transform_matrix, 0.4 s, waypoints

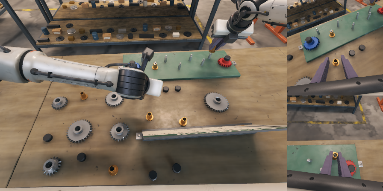R 712 -343 904, 50 -6 -86, -12 -99 0, 17. L 509 -24 868, 62 -19 -76, -29 -96 0, 42. Base. Camera 143 -1 1301, 59 -1 -81, -1 -100 0
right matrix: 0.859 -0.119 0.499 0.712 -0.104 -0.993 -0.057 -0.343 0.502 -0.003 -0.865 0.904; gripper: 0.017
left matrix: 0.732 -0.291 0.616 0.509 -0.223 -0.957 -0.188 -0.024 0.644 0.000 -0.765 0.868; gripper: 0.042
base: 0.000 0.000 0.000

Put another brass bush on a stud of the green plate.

right matrix: 0.859 -0.120 0.498 0.712 -0.105 -0.993 -0.058 -0.343 0.502 -0.003 -0.865 0.876; gripper: 0.000
left matrix: 0.732 -0.292 0.616 0.509 -0.223 -0.957 -0.188 -0.022 0.644 0.000 -0.765 0.853
